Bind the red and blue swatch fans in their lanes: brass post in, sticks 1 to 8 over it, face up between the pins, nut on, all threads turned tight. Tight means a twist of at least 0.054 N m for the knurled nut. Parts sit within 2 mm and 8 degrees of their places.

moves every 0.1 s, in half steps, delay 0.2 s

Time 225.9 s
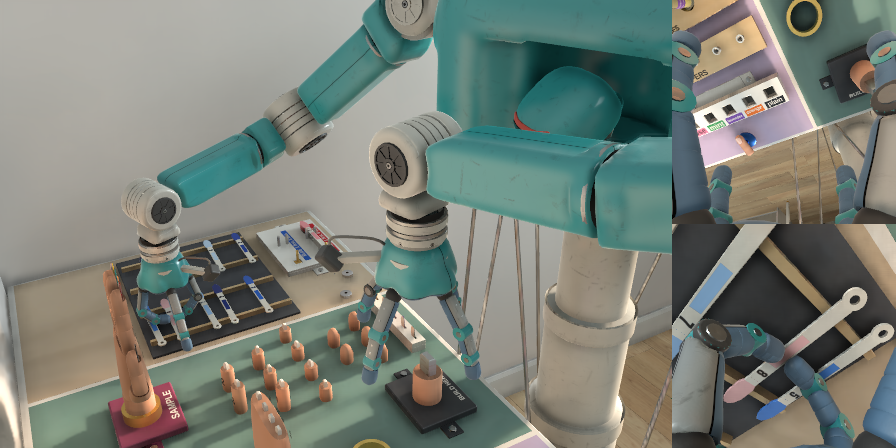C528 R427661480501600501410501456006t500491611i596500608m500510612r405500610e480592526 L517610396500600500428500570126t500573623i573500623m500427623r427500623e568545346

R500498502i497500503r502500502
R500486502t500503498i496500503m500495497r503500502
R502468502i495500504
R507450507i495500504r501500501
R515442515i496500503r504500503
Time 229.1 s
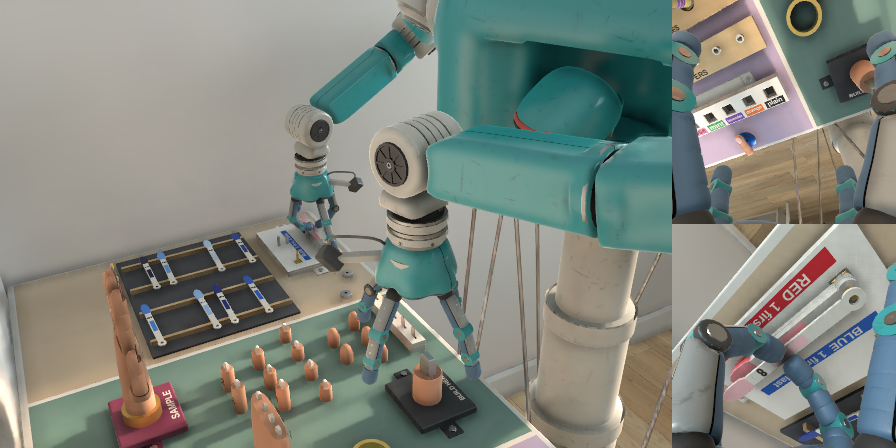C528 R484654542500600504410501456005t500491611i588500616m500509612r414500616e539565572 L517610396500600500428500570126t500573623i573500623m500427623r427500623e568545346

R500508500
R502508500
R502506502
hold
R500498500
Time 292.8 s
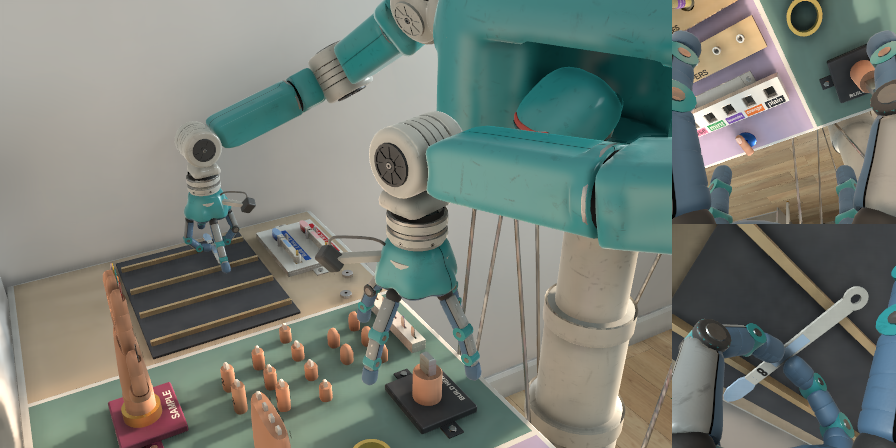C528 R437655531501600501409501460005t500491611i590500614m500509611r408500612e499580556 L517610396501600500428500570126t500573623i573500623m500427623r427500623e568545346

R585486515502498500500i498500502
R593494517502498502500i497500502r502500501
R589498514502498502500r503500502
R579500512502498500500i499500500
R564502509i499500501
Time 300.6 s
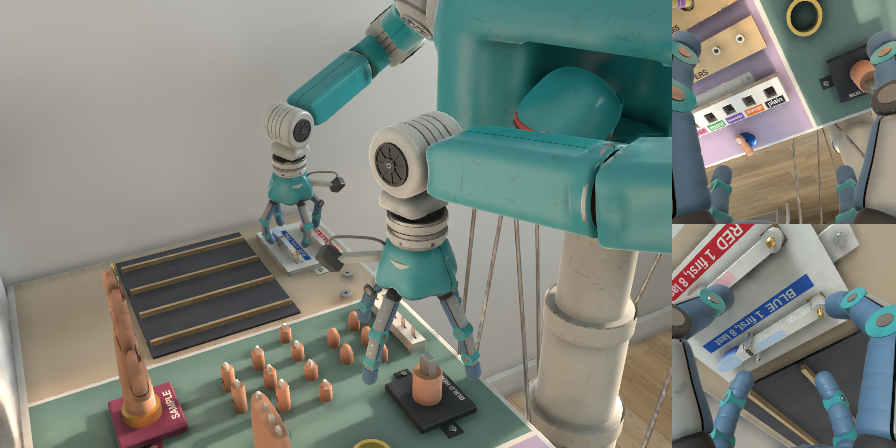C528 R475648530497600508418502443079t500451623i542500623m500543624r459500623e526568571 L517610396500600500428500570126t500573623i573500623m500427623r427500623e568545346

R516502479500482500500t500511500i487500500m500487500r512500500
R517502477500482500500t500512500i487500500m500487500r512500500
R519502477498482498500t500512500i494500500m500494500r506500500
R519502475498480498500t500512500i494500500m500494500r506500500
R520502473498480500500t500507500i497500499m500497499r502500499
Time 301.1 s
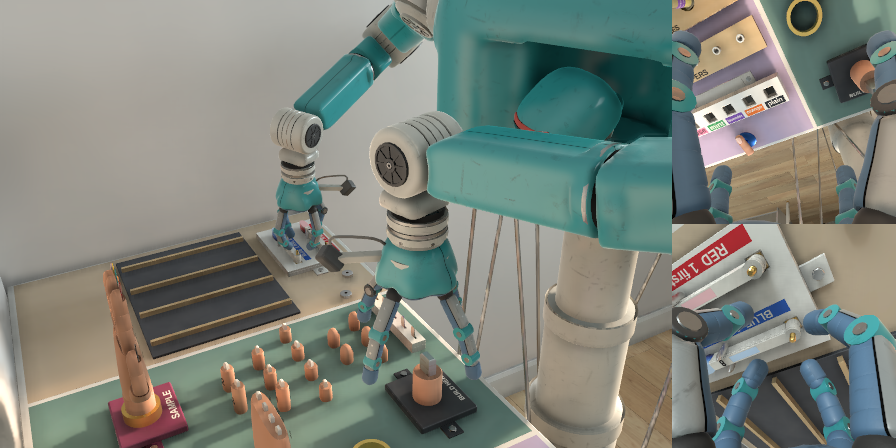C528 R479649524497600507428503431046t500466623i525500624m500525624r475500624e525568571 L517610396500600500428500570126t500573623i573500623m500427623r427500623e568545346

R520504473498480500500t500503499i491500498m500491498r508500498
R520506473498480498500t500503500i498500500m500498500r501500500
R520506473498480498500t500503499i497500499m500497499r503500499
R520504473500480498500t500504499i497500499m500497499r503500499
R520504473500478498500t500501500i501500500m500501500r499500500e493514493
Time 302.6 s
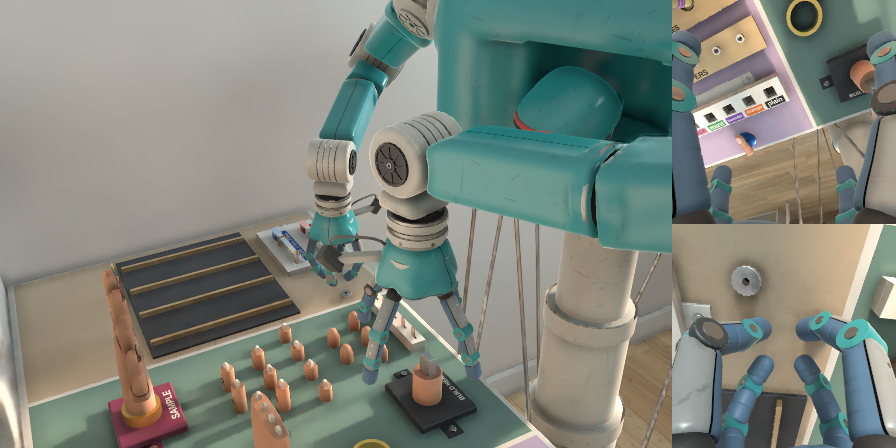C528 R495655502500600502479502402028t500479623i520500623m500520623r480500623e517576566 L517610396500600500428500570126t500573623i573500623m500427623r427500623e568545346

R514504482498486498500
R511502486498488498500
R506500491500492500500
hold
R502498500
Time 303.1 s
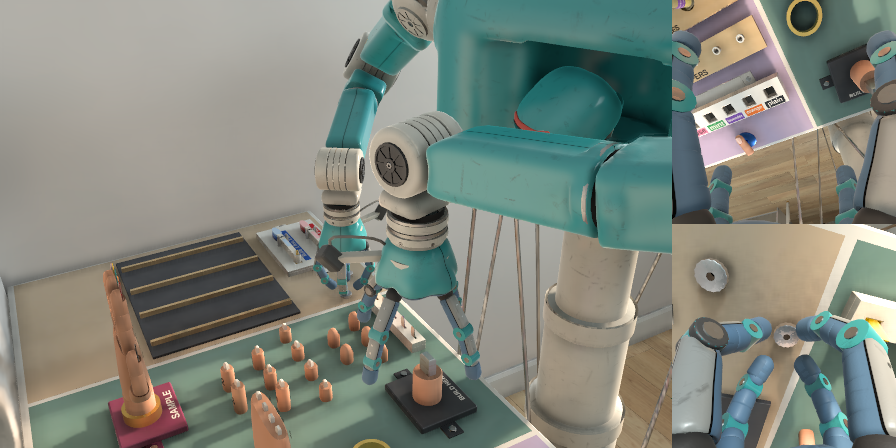C528 R498657498501600502492502400028t500479623i520500623m500520623r480500623e515579563 L517610396500600500428500570126t500573623i573500623m500427623r427500623e568545346

hold
hold
hold
R498510500
R498520500
R500520500
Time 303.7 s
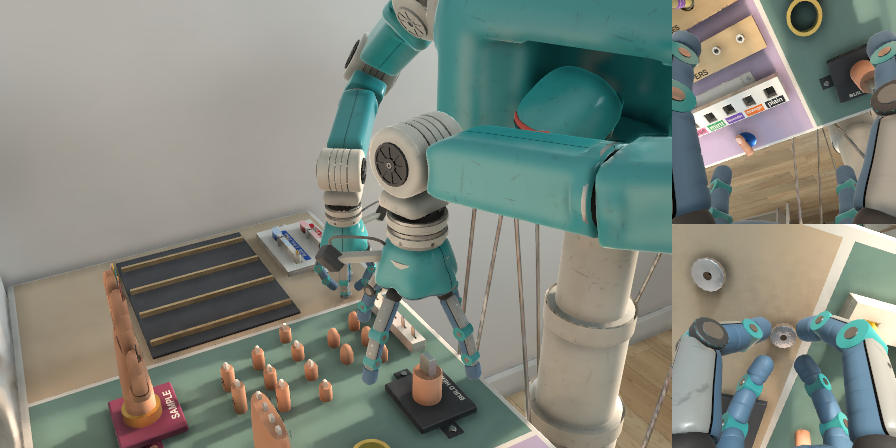C528 R499657497500600502493502400028t500479623i520500623m500520623r480500623e515580563 L517610396500600500428500570126t500573623i573500623m500427623r427500623e568545346

R500514500
R500506502
hold
R500504502m500501500
hold
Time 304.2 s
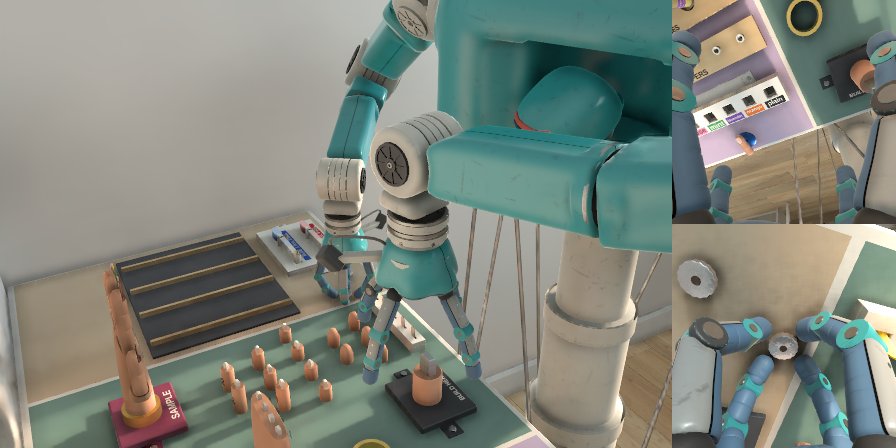C528 R498661497500600502493502400027t500479623i520500623m500520623r480500623e515582562 L517610396500600500428500570126t500573623i573500623m500427623r427500623e568545346

hold
Rt500505500i496500500m500496500r504500500
hold
Rt500505500i496500500r504500500
Rt500505500i495500500m500496500r505500500
Rt500505500m500496500
Rt500505500i496500500m500496500r505500500
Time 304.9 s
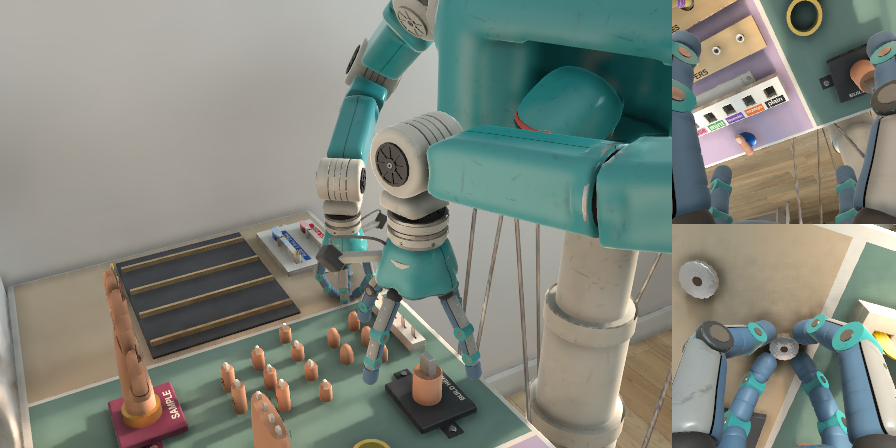C528 R498661497500600502493502400020t500483623i517500623m500517623r483500623e515582562 L517610396500600500428500570126t500573623i573500623m500427623r427500623e568545346

Rt500502499i498500499m500499499r502500499
R500504500t500504497i495500497m500495497r505500497
R500498500
R500484502t500504498i495500498
R495470515498498500500t500503499
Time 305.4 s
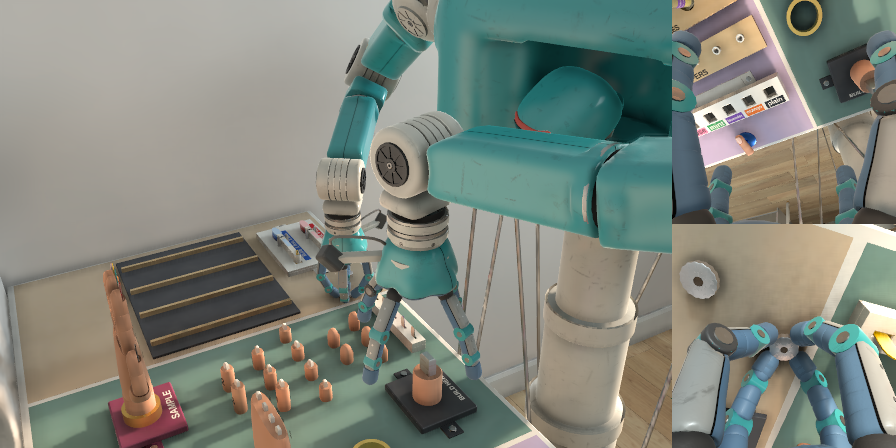C528 R498661497500600502493502400016t500485623i515500623m500515623r485500623e515582562 L517610396500600500428500570126t500573623i573500623m500427623r427500623e568545346

R493464535500492500500
R486468560500486500500
R480474582500480500500
R478476591500478500500e493394535
R479480585500480500500
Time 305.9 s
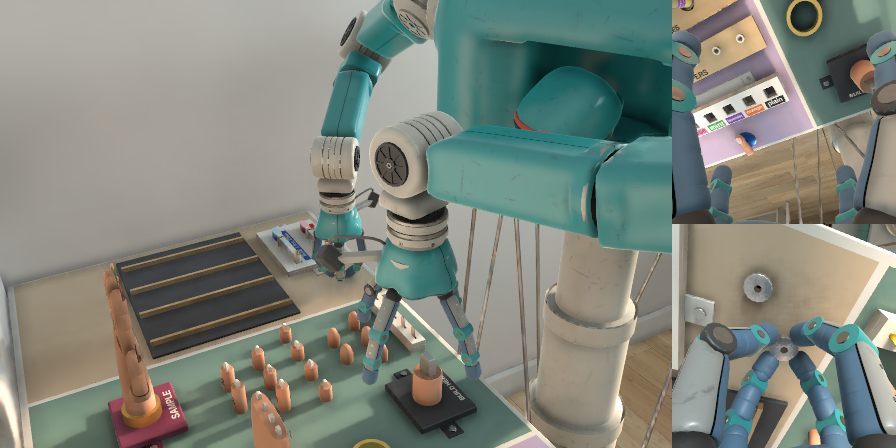C528 R496654507501600502501502400016t500485623i515500623m500515622r485500623e513571567 L517610396500600500428500570126t500573623i573500623m500427623r427500623e568545346

R481482576500484500500
R483484564500486500500
R489492547500488500500
R494500529
R497502516500482502500
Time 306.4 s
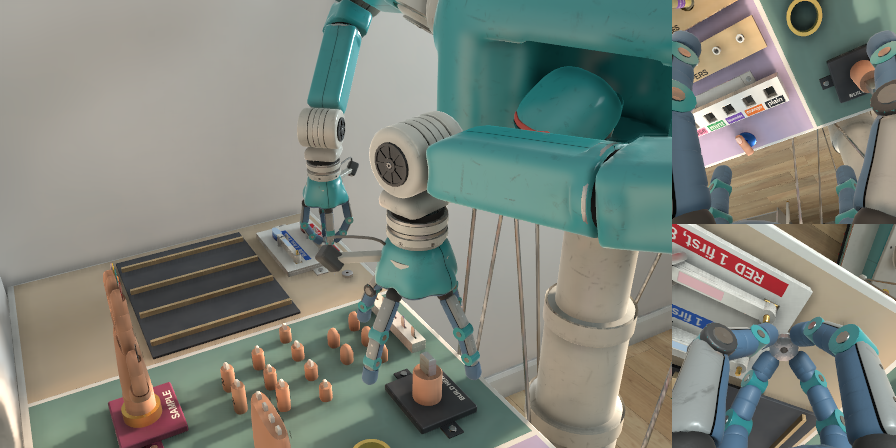C528 R491649527501600502517501401016t500485623i515500623m500515622r485500623e510545573 L517610396501600500428500570126t500573623i573500623m500427623r427500623e568545346

R498500508500454502500
R500498502502436500500
R500498500502428500500
R502498500500444500500
R502498500500474500500
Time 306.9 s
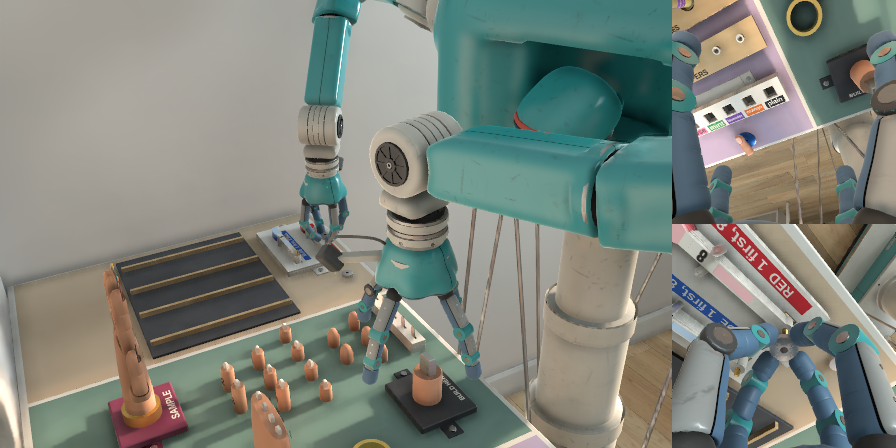C528 R490650530500600502552502415016t500485623i515500623m500515622r485500623e504539571 L517610396500600500428500570126t500573623i573500623m500427623r427500623e568545346

hold
hold
hold
Re505502503
Re526512513
Re549526522
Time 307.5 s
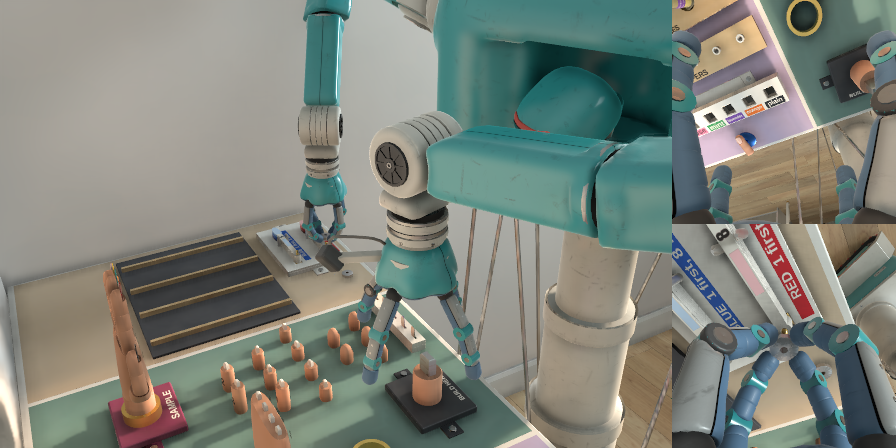C528 R490650530500600502567501426016t500485623i515500623m500515622r485500623e499536569 L517610396500600500428500570126t500573623i573500623m500427623r427500623e568545346

R500498502e560534524
R500498502m500497499r504500499e565540521
Re570544518
Re567546511
Re568552506
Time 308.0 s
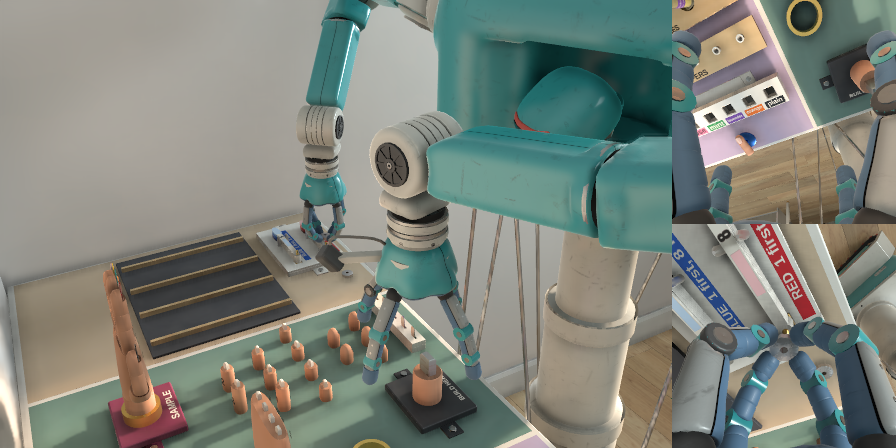C528 R490650530500600502567501426016t500485623i515500623m500515622r485500623e512543574 L517610396501600500428500570126t500573623i573500623m500427623r427500623e568545346

R500498502e569552502
Re566554495
Re555548491
hold
hold
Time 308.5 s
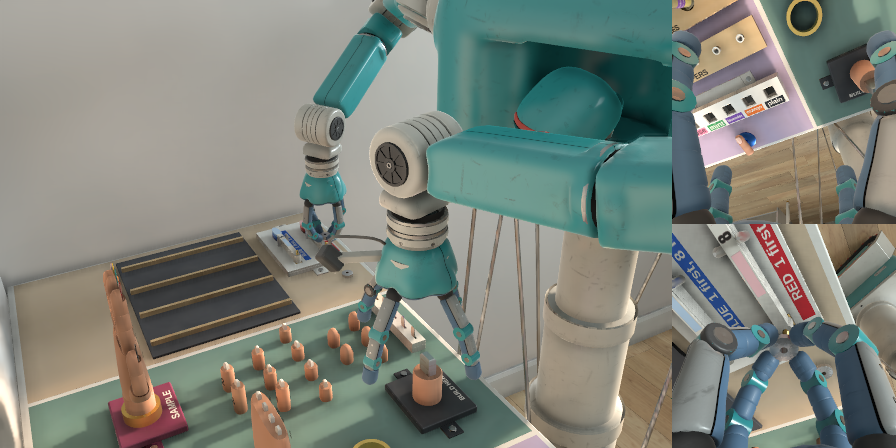C528 R490650530500600501567501426016t500485623i515500623m500515623r485500623e533559574 L517610396500600500428500570126t500573623i573500623m500427623r427500623e568545346

hold
hold
hold
R502502500
R504508499
R502508498
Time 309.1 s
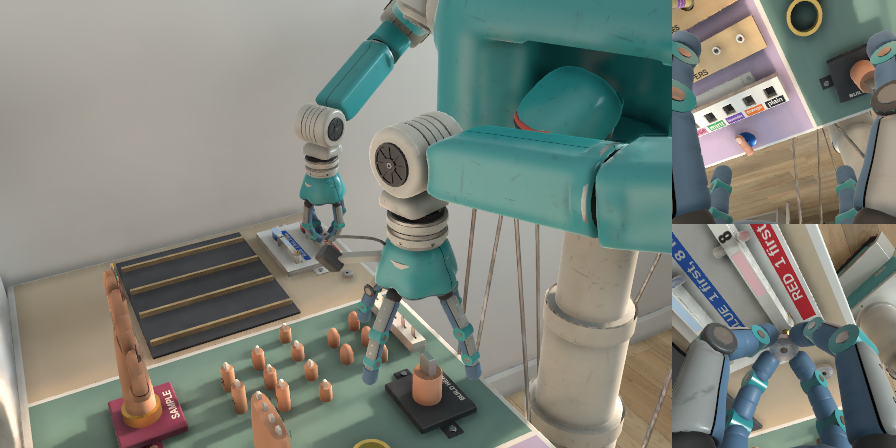C528 R490650530500600502567501426016t500485623i515500623m500515623r485500623e533560574 L517610396500600500428500570126t500573623i573500623m500427623r427500623e568545346

R500504500
R500502500
R500502500
R500504500498500498500
R502504500
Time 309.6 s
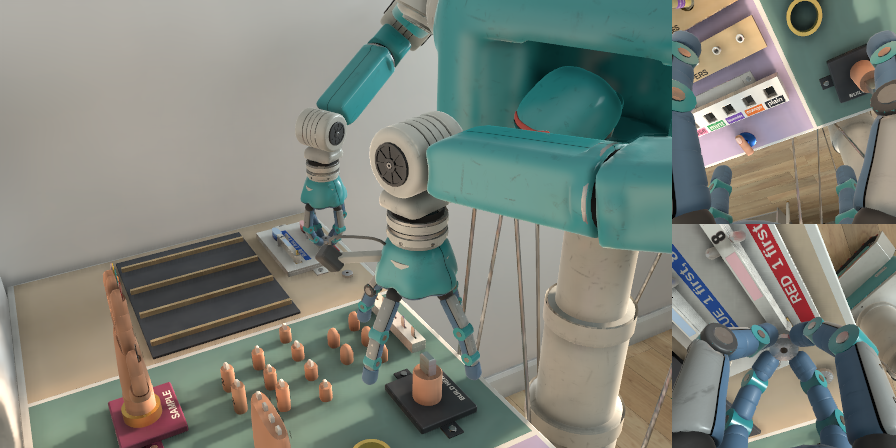C528 R490652530500600502567501426016t500485623i515500623m500515623r485500623e534561574 L517610396500600500428500570126t500573623i573500623m500427623r427500623e568545346

R500502500500500500500
R500502500i495501498r505501498
hold
hold
hold
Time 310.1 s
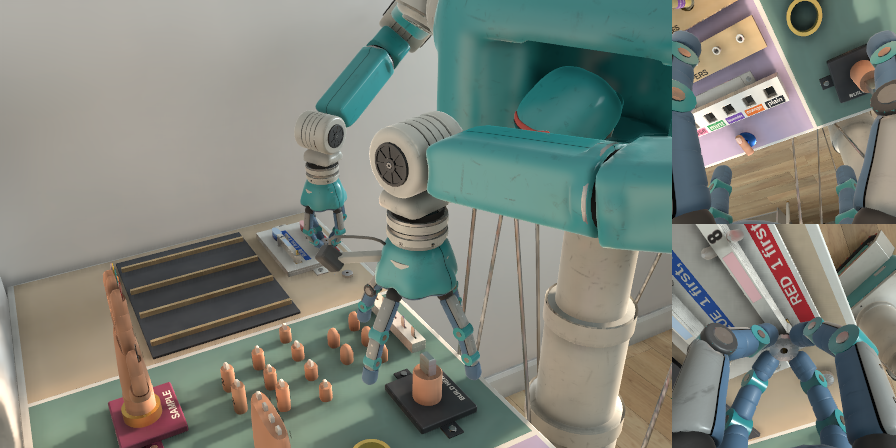C528 R490653530501600501567500426016t500485623i515500623m500515623r485500623e533562574 L517610396500600500428500570126t500573623i573500623m500427623r427500623e568545346

R502498502500544500500e533528490
R502498502500590500500
R502498502500610500500
R502500502500610500500e558562465
R502500500500610498500
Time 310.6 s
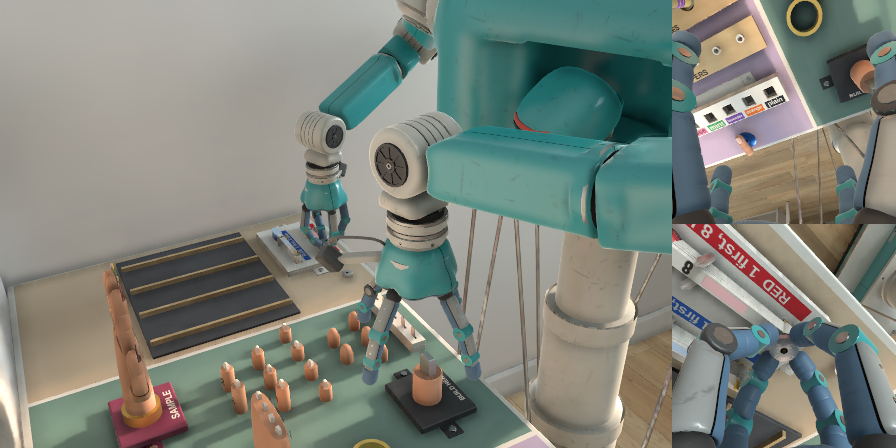C528 R490653530501600501530501405016t500485623i515500623m500515623r485500623e539567572 L517610396500600500428500570126t500573623i573500623m500427623r427500623e568545346

R502498500500608498500
R500498500500608500500e545560448
R500500500500608500500
R502500500500608500500
R502500502500608498500
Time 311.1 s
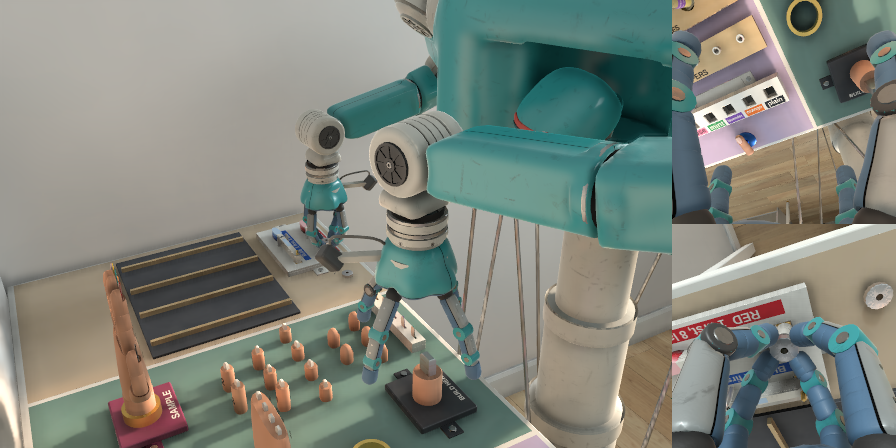C528 R490653530501600500434501425016t500485623i515500623m500515623r485500623e553583560 L517610396500600500428500570126t500573623i573500623m500427623r427500623e568545346

R500498502500608498500e524554431
R500498500502608500500t500502499i495501497m500495498r505501497
R502500500502608500500i495501497r505501497
R500500500500608500500i495501498r505501497
R500498500500608498500
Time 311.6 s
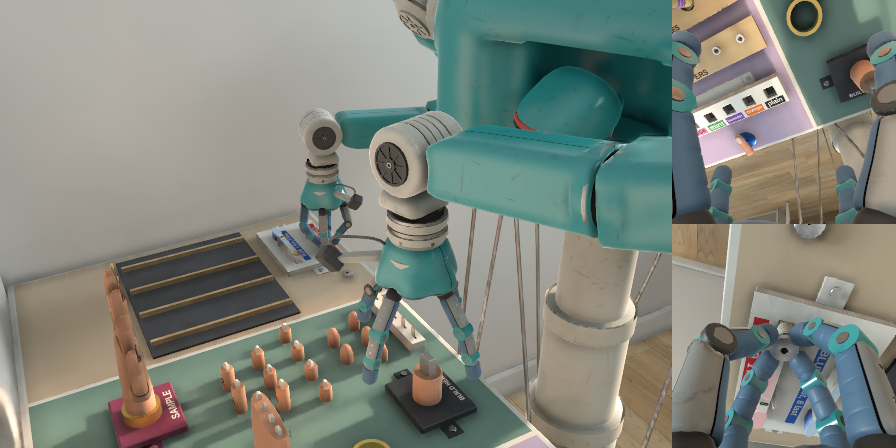C528 R490653530501600500401501517016t500485623i515500623m500515623r486500623e560598543 L517610396500600500428500570126t500573623i573500623m500427623r427500623e568545346

R500498500500600498500
R500500500500562500500
R502498500502522500500
R502498502i495501498r504501498
hold
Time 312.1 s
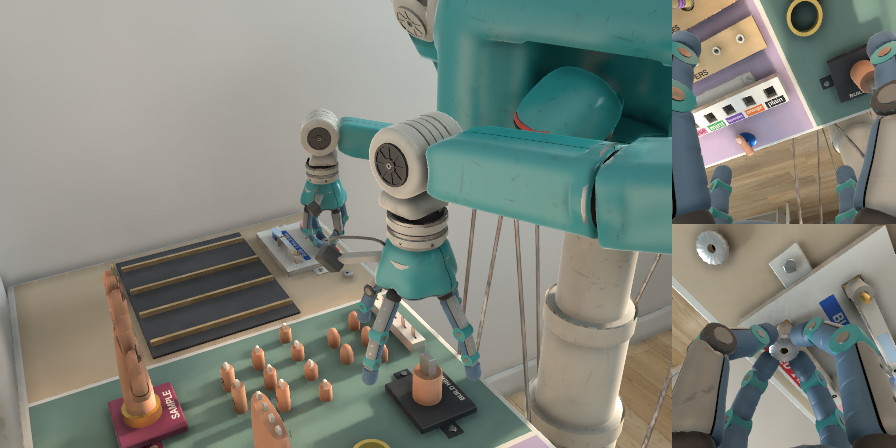C528 R490653530501600499442501582016t500485623i515500623m500515622r486500622e561607526 L517610396501600500428500570126t500573623i573500623m500427623r427500623e568545346

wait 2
Rt500501499i497500499m500498499r502500499
Rt500501500i499500500m500499500r501500500
Rt500498500i502500500m500502500r498500500
Rt500497500i503500500m500503500r497500500
hold
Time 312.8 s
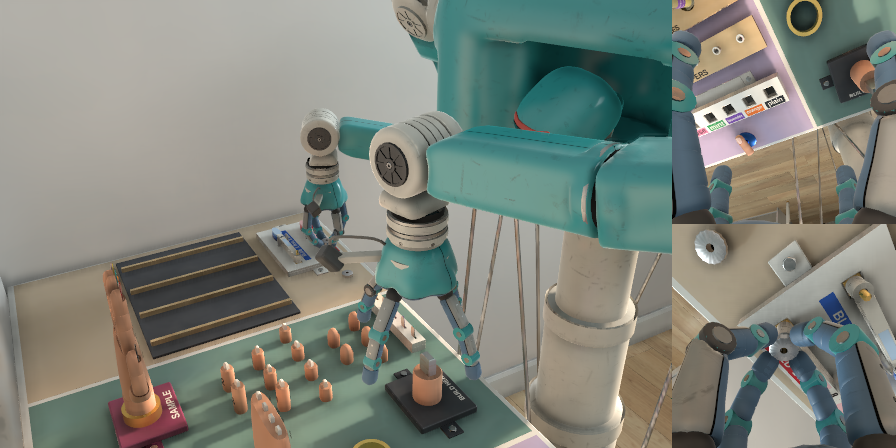C528 R490653530501600500443501582017t500485623i515500623m500515623r485500622e561607526 L517610396500600500428500570126t500573623i573500623m500427623r427500623e568545346

Rr499500500
R500498500500476500500
R500496500498436500500t500499500i501500500m500501500r499500500
R500494500498408502500
R500494500500398502500
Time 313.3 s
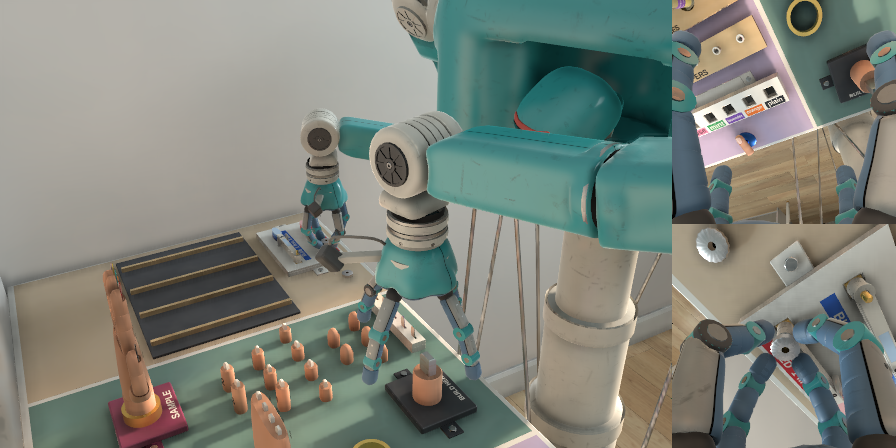C528 R490653530502600500432501573022t500482623i518500623m500518623r483500622e561605530 L517610396500600500428500570126t500573623i573500623m500427623r427500623e568545346

R500494500500398500500
R500496500500396500500m500501500
R500498500498396500500
R500498500498396500500e480454559
R500498500500398502500
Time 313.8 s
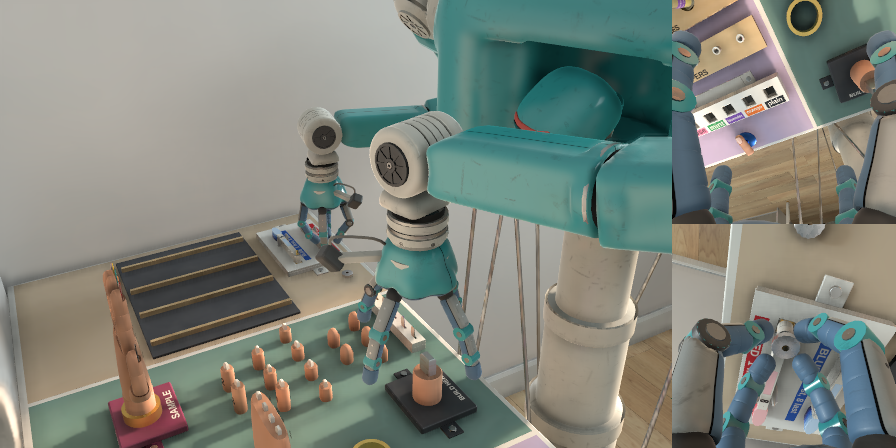C528 R490652530502600501400502497024t500481623i519500623m500518623r482500623e560596546 L517610396500600500428500570126t500573623i573500623m500427623r427500623e568545346

R500498500500398502500
R500496502500396500500
R502498502498396500500
R502498500498396500500e459448543
R500498500500398500500
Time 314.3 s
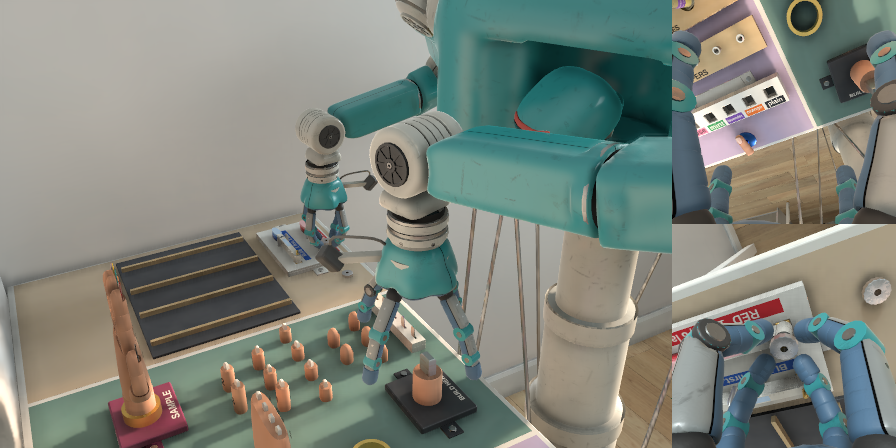C528 R490652530501600501447502415025t500481623i519500623m500519623r482500623e552582561 L517610396500600500428500570126t500573623i573500623m500427623r427500623e568545346

R500498500500396500500
R500498500500396500500
R502498500500396500500e448446524
R500496500498398502500
R500498500498398500500
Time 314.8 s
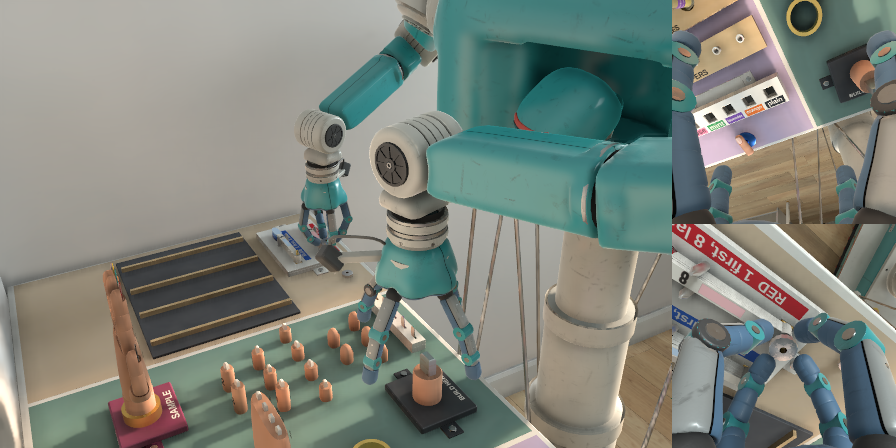C528 R490653530501600501549501413025t500481623i519500623m500519623r482500623e536564573 L517610396500600500428500570126t500573623i573500623m500427623r427500623e568545346

R500500500500398500500e435450507
R500500502500398500500
R502500502500396500500
R500500500500396502500e430452492
R500498500498396502500e435456487
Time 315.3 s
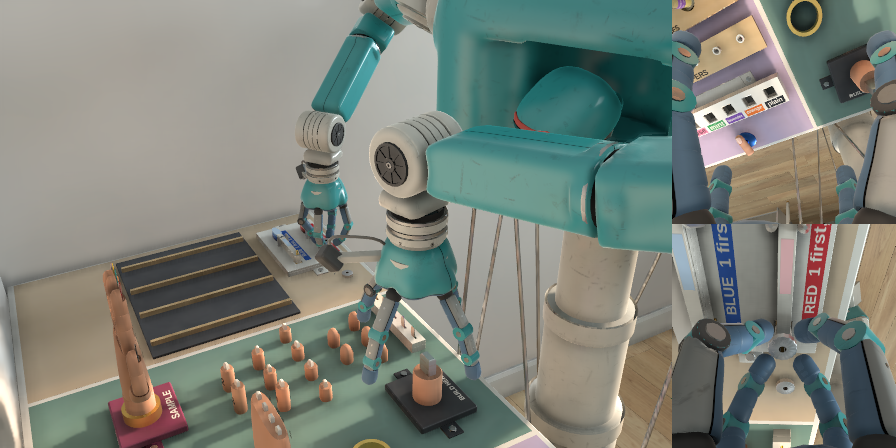C528 R490653531501600501600499490025t500481623i519500623m500519623r482500623e517549575 L517610396500600500428500570126t500573623i573500623m500427623r427500623e568545346

R500496500498420500500
R500496500500460500500
R500498500
hold
hold
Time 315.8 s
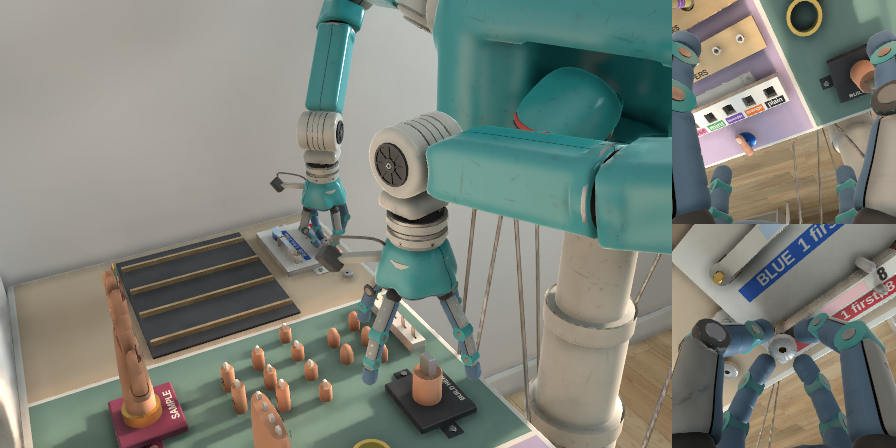C528 R490653531500600500584499554025t500481623i519500623m500519623r482500623e506542572 L517610396501600500428500570126t500573623i573500623m500427623r427500623e568545346

Rt500505500i496500500m500496500r504500500
hold
Rt500505500i495500500
Rt500505500i495500500m500496500r504500500
Rt500499500i497500500m500498500r499500500
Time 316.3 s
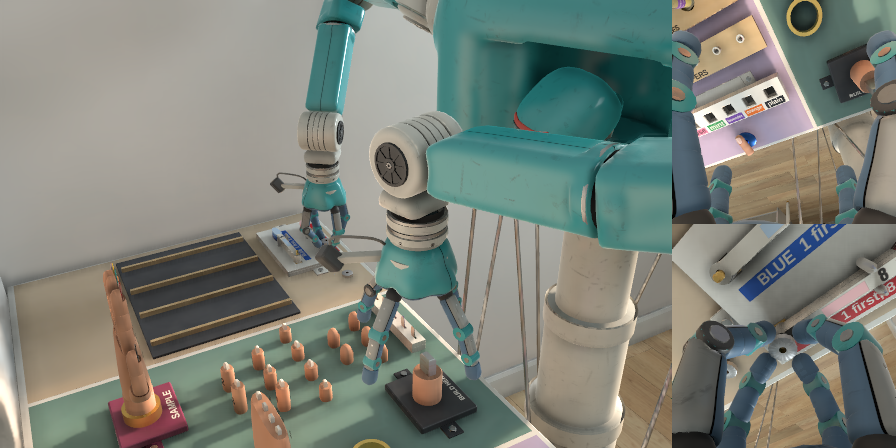C528 R490653531500600500584500554019t500484623i517500623m500517623r484500623e506542572 L517610396500600500428500570126t500573623i573500623m500427623r427500623e568545346

Rt500503498i495500498m500495498r505500498
R502498500500524500500i495500497
R502500500500564500500t500504498i496500497m500496498e546530513
R502500500500592500500e568546516
R500498500500600500500
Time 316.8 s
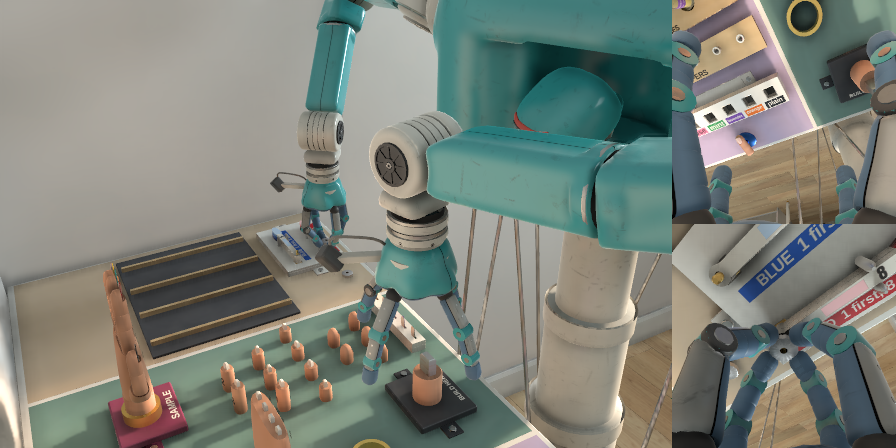C528 R490653531500600500588500548016t500485623i514500623m500515623r485500623e508543572 L517610396501600500428500570126t500573623i573500623m500427623r427500623e568545346

R500498500500602498500e572552506
R500498500500604498500
R500498500500604500500
R500498500500604500500e568558487
R500498500500602500500
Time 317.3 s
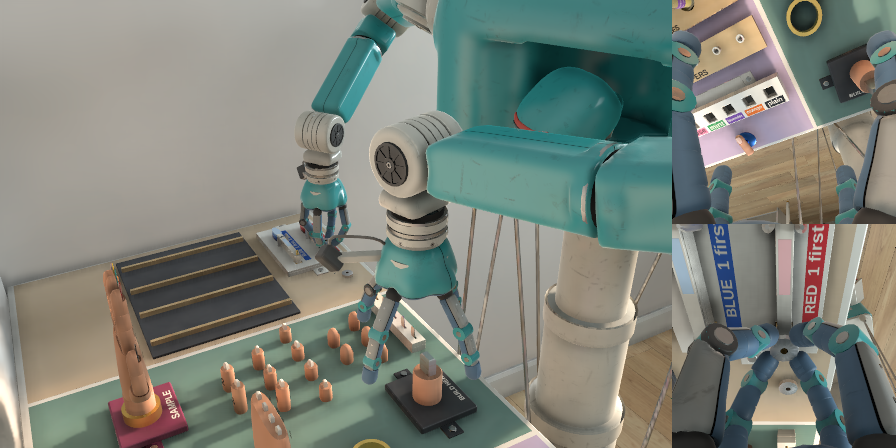C528 R490653530501600501591499459016t500486623i515500623m500515623r485500623e526556575 L517610396500600500428500570126t500573623i573500623m500427623r427500623e568545346

R500498500502602500500
R500498500502602500500e555558470
R500498500500604500500
R502498500500604500500
R500500502500604498500e544558456
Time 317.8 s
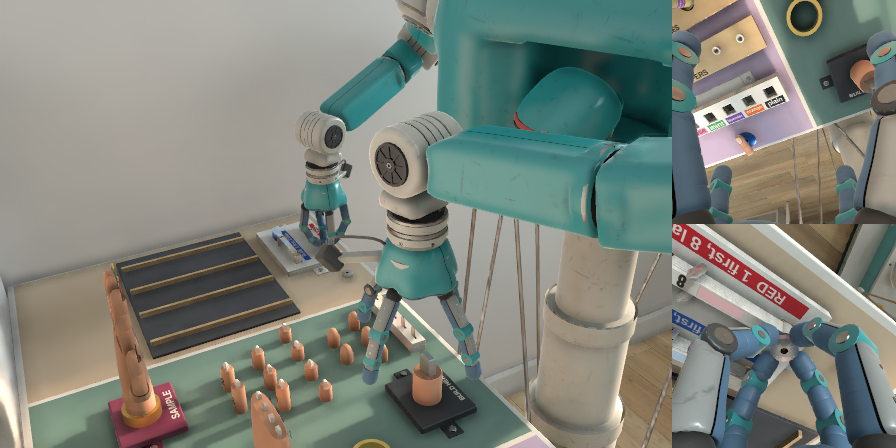C528 R490653530501600501518501402016t500486623i515500623m500515623r485500623e543571569 L517610396501600500428500570126t500573623i573500623m500427623r427500623e568545346

R500498502500604498500
R500498500500604500500
R500498500500602500500
R500498500500604500500e529556436
R500498500502604498500
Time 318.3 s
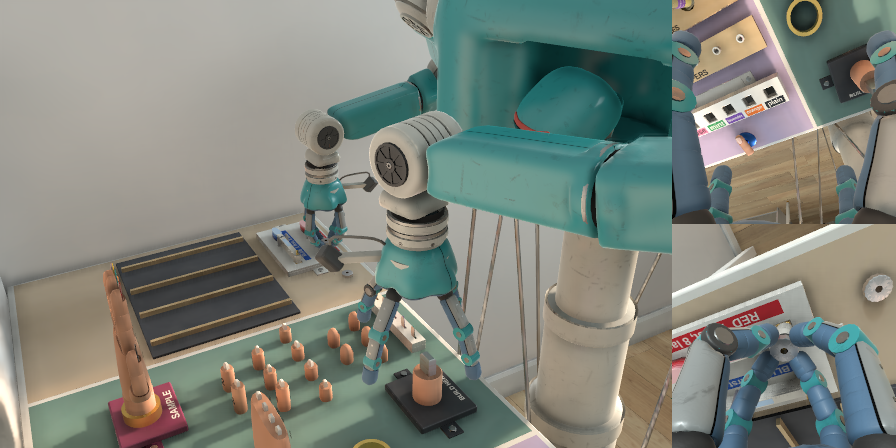C528 R490653530502600500428501430016t500486623i515500623m500515623r485500623e555586557 L517610396500600500428500570126t500573623i573500623m500427623r427500623e568545346

R500498500502602498500
R500498500500602500500
R502498500500602500500
R502498500500604500500
R500498500500604500500
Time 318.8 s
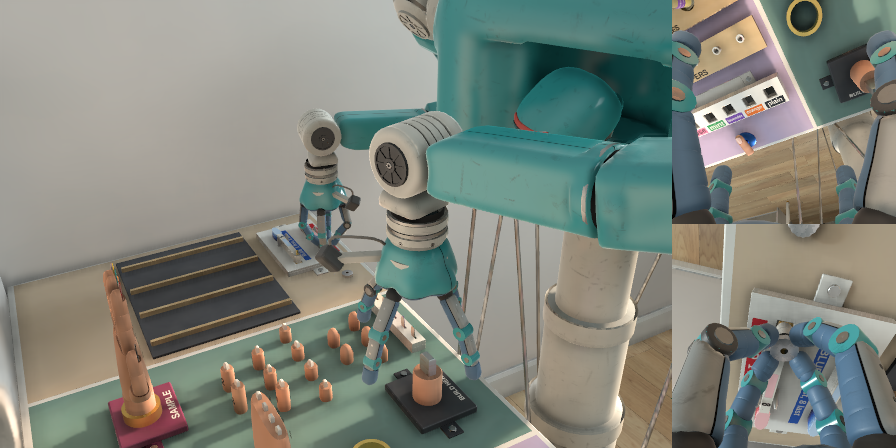C528 R490653530502600500402502520016t500486623i515500623m500515623r485500623e561600540 L517610396500600500428500570126t500573623i573500623m500427623r427500623e568545346

R500498500500580500500
R500498500502538500500
Ri497499499m499496498
R502498500500500500500
hold
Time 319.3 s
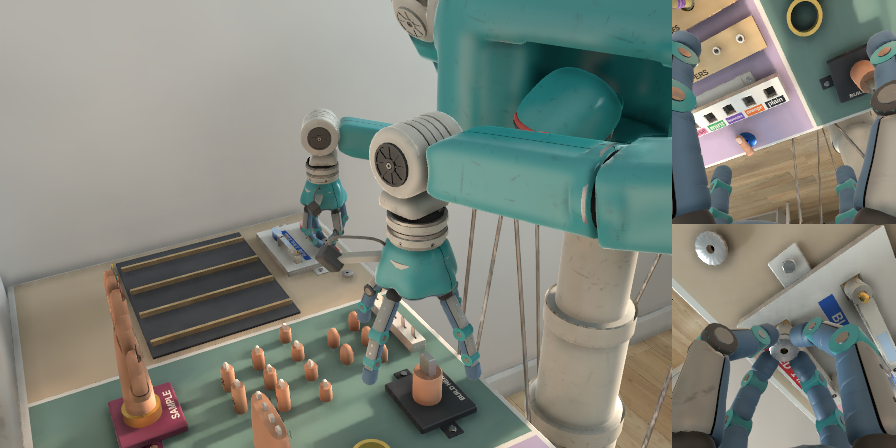C528 R490653530501600499442501582016t500486623i515500623m500515623r485500623e561607525 L517610396500600500428500570126t500573623i573500623m500427623r427500623e568545346

Rt500501499i498500499m500498499r502500499
Rt500501500i499500500m500500501r499500500
Rt500498500i501500500m500502500r498500500
Rt500497500i503500500m500503500r497500500
hold
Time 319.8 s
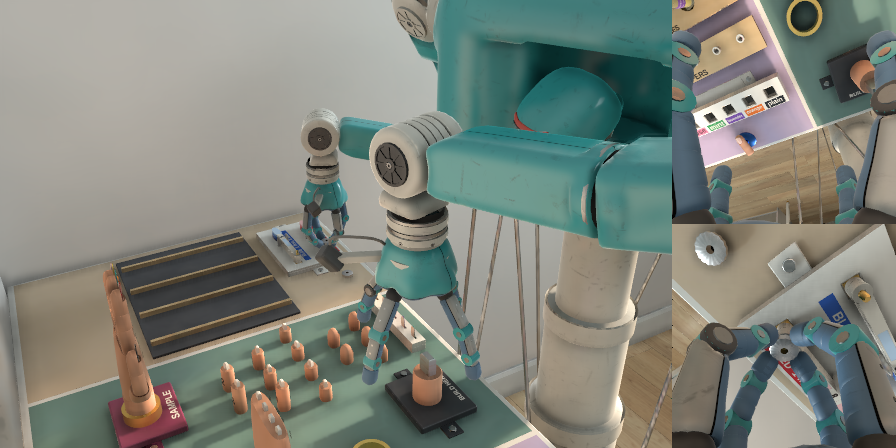C528 R490653530501600499443501582017t500485623i515500623m500516623r484500623e561607525 L517610396500600500428500570126t500573623i573500623m500427623r427500623e568545346

Rt500498500
Rt500498500
Ri501500500r499500500
R500498502500476500500i501500500
R498496502500436500500m500501500
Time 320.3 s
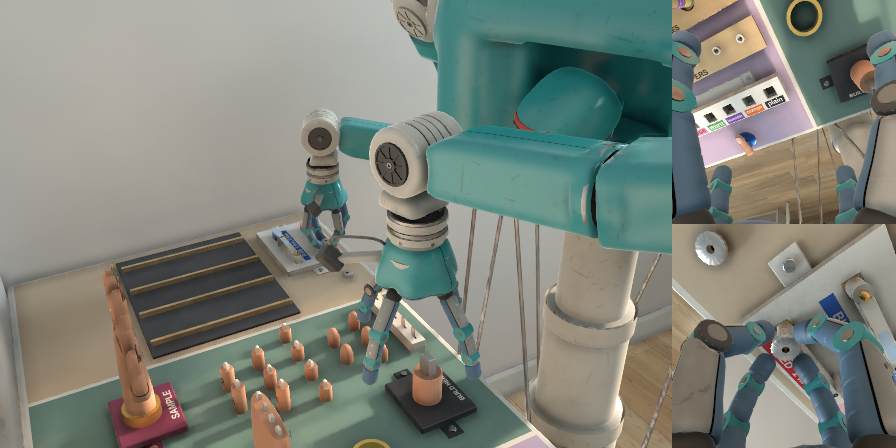C528 R490653530501600499442501582023t500482623i518500623m500518623r482500623e561607525 L517610396500600500428500570126t500573623i573500623m500427623r427500623e568545346

R500496502500408500500
R502496500500398500500
R500496500500396500500
R500496500498398500500e489458563
R500498500498398500500
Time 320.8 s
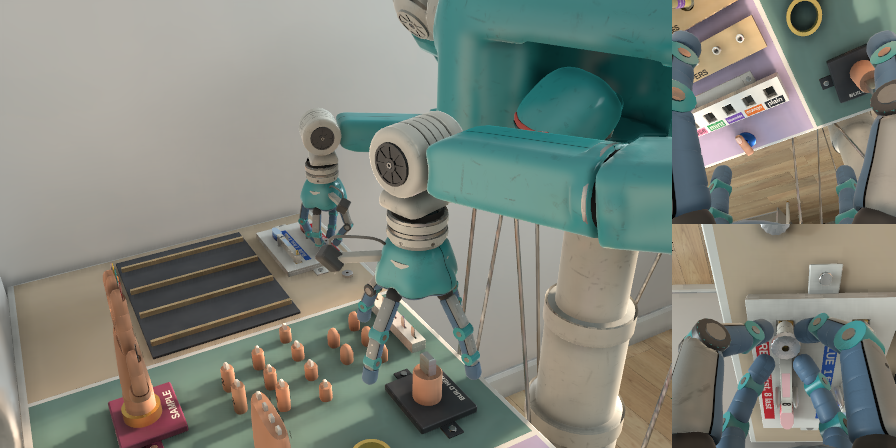C528 R490653530502600500403501525025t500481623i519500623m500519623r481500623e561601538 L517610396500600500428500570126t500573623i573500623m500427623r427500623e568545346

R500498500498396502500
R500498500500396502500
R502498500500398500500
R500498500500398500500e467450551
R500498500498396500500
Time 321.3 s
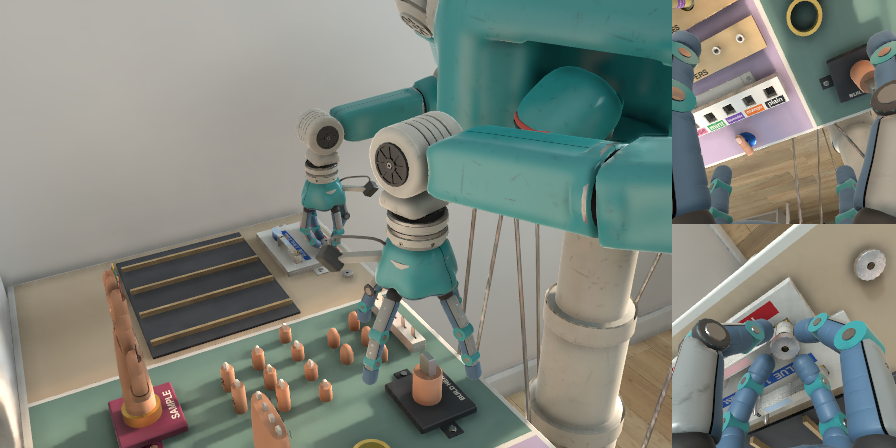C528 R490653530501600501425501434025t500481623i519500623m500519623r481500623e556588555 L517610396500600500428500570126t500573623i573500623m500427623r427500623e568545346

R500498500498396500500
R502498500500398500500
R502496500500398502500e454446534
R500496500500398502500
R500498500500396500500e446448524
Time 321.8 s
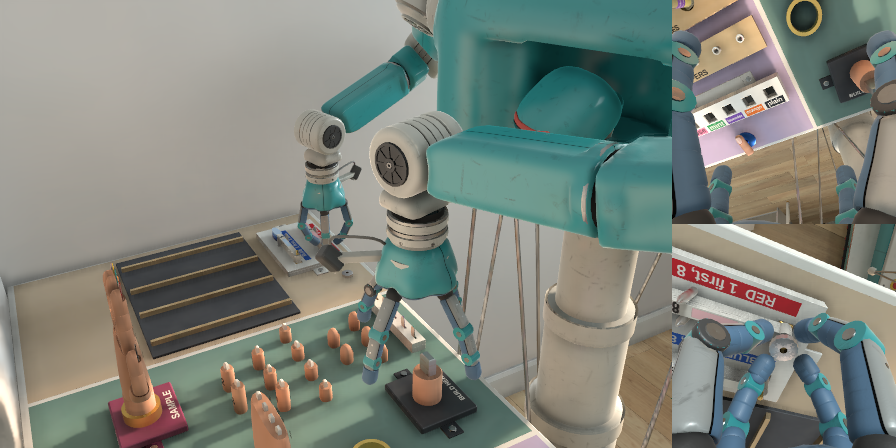C528 R490653530501600501512501401025t500481623i519500623m500519623r481500623e544573568 L517610396500600500428500570126t500573623i573500623m500427623r427500623e568545346

R500498500500396500500
R500498502500398500500
R500498500500398500500e437448510
R500500500500396500500
R502500500498396500500
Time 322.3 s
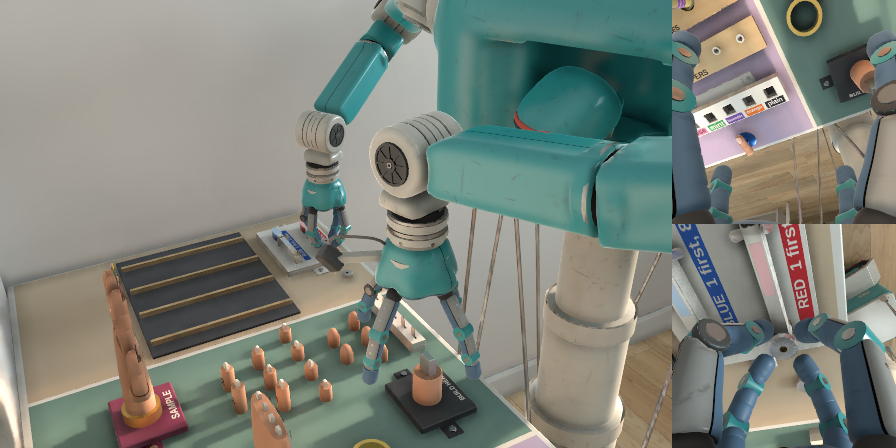C528 R490653530501600501589500454025t500481623i519500623m500519623r481500623e529558574 L517610396500600500428500570126t500573623i573500623m500427623r427500623e568545346

R502500502498396500500e432452493
R500498502500396500500
R500498500500422500500
R500498500500462500500
R500498500
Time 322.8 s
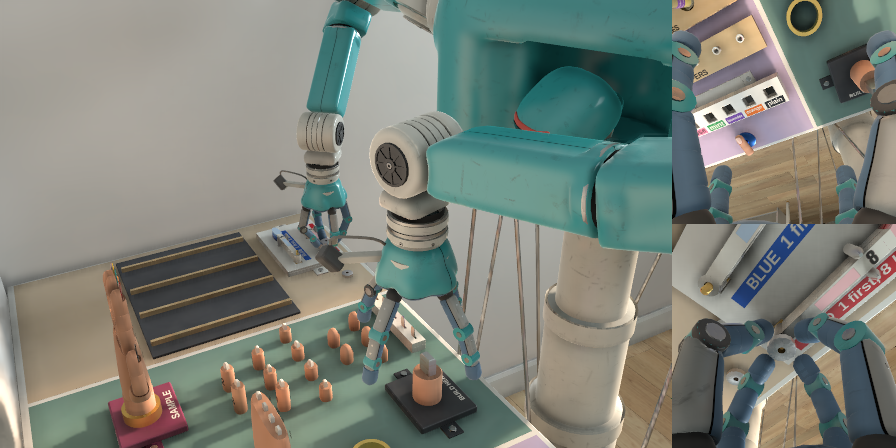C528 R490653531501600501589499546025t500481623i519500623m500519623r481500623e510545573 L517610396500600500428500570126t500573623i573500623m500427623r427500623e568545346

hold
hold
Rt500505500i495500500m500496500r504500500
hold
Rm500496500r505500500
Rt500505500i495500500m500495500r505500500
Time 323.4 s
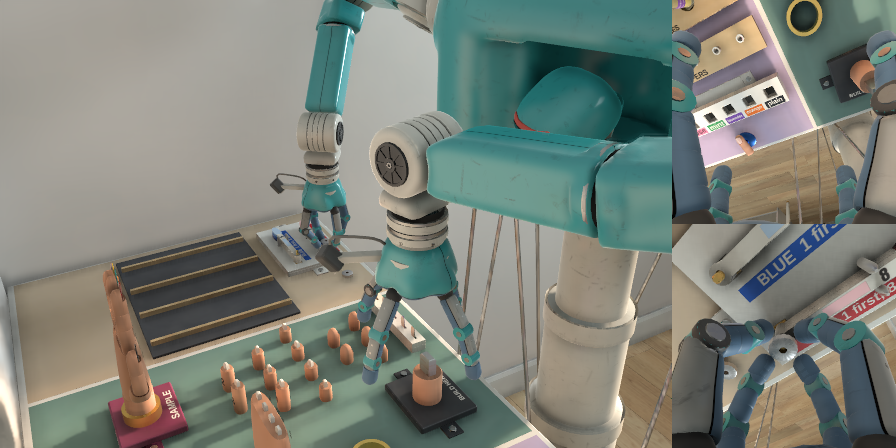C528 R490653531501600501584499554022t500483623i517500623m500518623r482500623e506543572 L517610396500600500428500570126t500573623i573500623m500427623r427500623e568545346

Rt500499500i499500500m500495500r501500500
Rt500503499i495500498m500496498r505500498
R502498500500522500500t500503498i494500497m500495497r505500497
R500498500500564500500t500504498m500497497e550532514
R500498500500592500500i495500497
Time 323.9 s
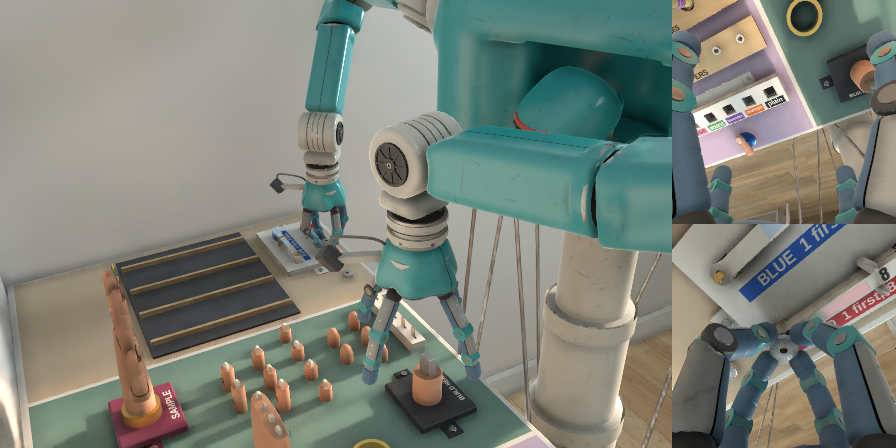C528 R490653531501600501585499552017t500485624i515500624m500515624r485500624e506543572 L517610396500600500428500570126t500573623i573500623m500427623r427500623e568545346

R502498500500602500500m500496498
R502498500500602500500e575554505
R500498500500604500500
R500498500500604500500
R500498500500604500500e566558485
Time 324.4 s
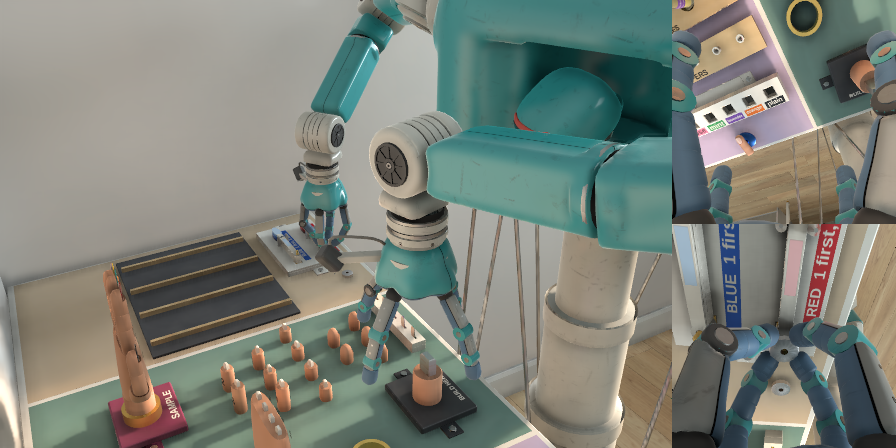C528 R490653530501600501595499468016t500486623i514500623m500515623r485500623e523554575 L517610396501600500428500570126t500573623i573500623m500427623r427500623e568545346

R500498500502604500500
R500498500502604500500
R500498500500602500500e555558470
R500498500500602500500
R500498500500604500500
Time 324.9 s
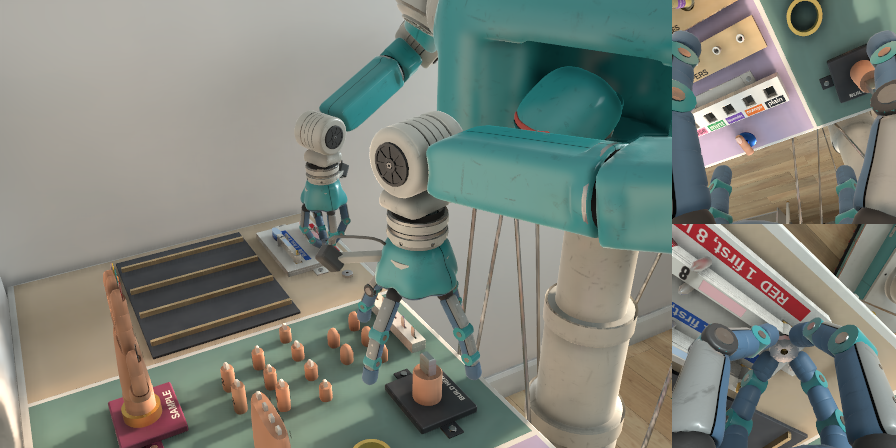C528 R490653530501600501527501404016t500486623i514500623m500515623r485500623e540569571 L517610396500600500428500570126t500573623i573500623m500427623r427500623e568545346

R500498500500602500500
R500498500500602500500e541558449
R500498500500602500500
R500498500500604500500
R500498500500604498500
